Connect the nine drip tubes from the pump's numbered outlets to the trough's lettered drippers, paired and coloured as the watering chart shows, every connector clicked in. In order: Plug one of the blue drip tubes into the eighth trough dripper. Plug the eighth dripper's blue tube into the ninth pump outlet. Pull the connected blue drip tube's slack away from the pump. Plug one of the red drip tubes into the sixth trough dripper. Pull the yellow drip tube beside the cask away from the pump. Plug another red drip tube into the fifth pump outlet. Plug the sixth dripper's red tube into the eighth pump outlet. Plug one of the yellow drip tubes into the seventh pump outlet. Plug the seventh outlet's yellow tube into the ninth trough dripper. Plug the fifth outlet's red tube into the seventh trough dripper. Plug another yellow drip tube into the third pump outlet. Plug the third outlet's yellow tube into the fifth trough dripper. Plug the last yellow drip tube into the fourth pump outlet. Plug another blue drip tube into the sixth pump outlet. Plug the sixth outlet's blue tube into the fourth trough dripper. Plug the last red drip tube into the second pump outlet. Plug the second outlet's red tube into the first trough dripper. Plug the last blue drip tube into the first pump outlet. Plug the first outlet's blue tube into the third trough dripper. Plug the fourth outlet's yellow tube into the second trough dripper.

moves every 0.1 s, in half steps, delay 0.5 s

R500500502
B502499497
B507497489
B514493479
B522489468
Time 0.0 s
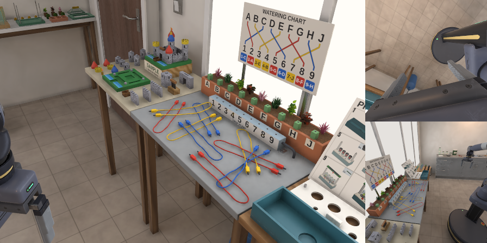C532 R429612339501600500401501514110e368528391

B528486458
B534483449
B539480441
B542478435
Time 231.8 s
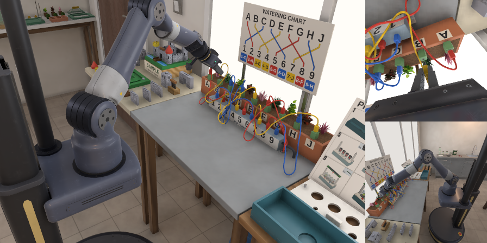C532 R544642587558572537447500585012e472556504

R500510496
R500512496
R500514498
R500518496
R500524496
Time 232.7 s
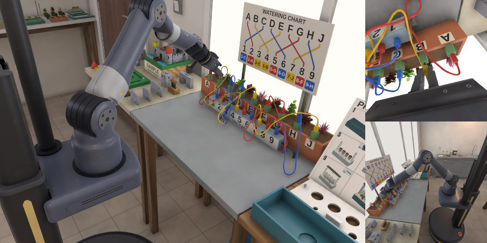C532 R545646587558572537447500585012e472557505

R500508496
R498502496498500502514
hold
R498500498
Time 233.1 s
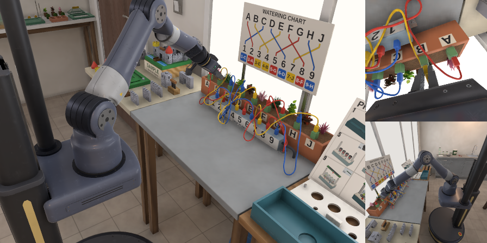C532 R545647587559571538447500585012e473558506

hold
hold
hold
R491486491
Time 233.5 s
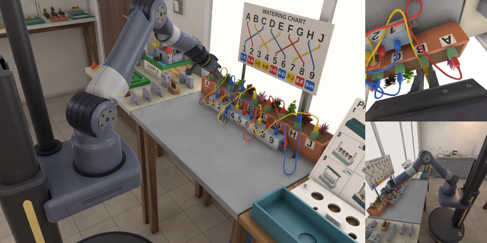C532 R544648587559572537447500585018e473558506

R481474484
R469458471500502500500
R460444458502506500500
R458436441502508498500
R463438424500512496500
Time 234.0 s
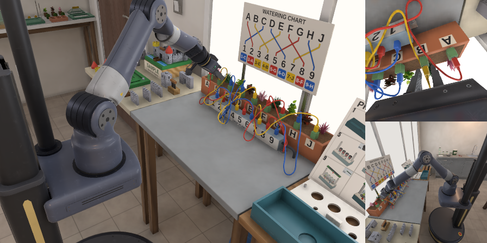C532 R544648587559572537447500585026e473558506

R479452405500514496500
R496468395502514496529
R513480389502514496500
R521490392500514496500
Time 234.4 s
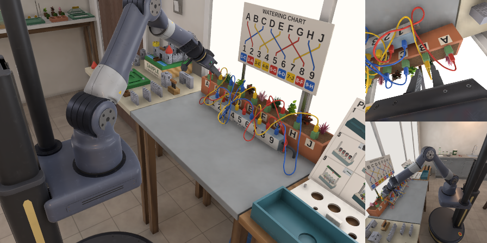C532 R538640581559572536448500586026e467550500

R526498398500514496500
R525500410500514496500
R524502424503514494500
R520502438503514494500
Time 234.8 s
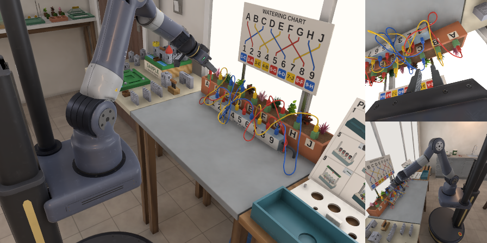C532 R533630565564570532455500589026e460538486

R515502453500512496500
R510500465500510498500
R506500477500508498500
R503500486
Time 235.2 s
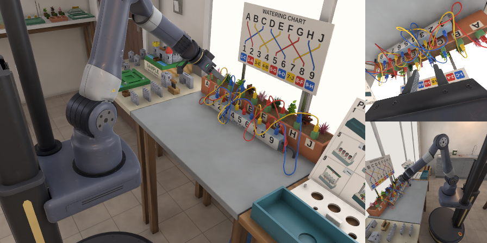C532 R539628541570567525466500594044e458533476

R501500494500502498500
hold
hold
hold
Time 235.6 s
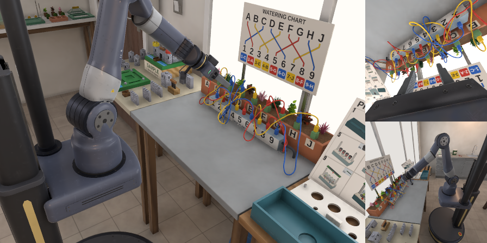C532 R542629530574565520474500597055e459532473

hold
hold
R500500500
hold
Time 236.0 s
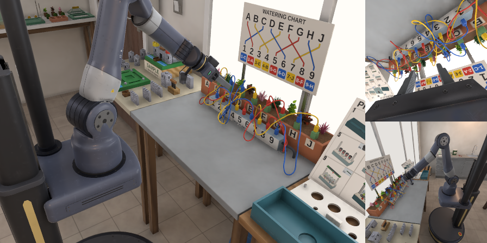C532 R543629528575564518476500597055e459532473

hold
hold
hold
hold
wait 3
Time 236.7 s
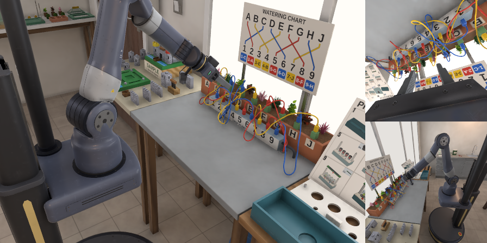C532 R543629529575564518476500597055e459532473

hold
hold
hold
hold
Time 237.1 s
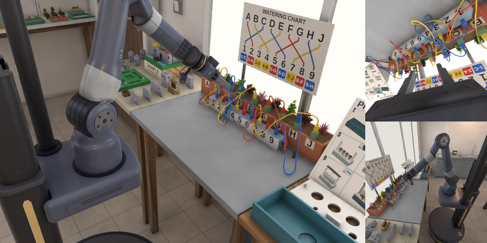C532 R543629529575564518476500597055e459532473

hold
hold
hold
hold
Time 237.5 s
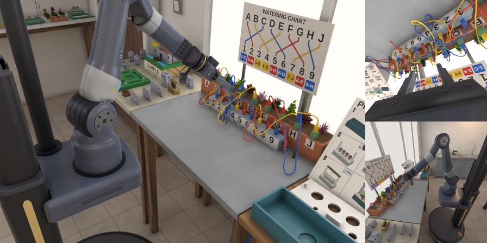C532 R543629529575564518476500597055e459532473

done
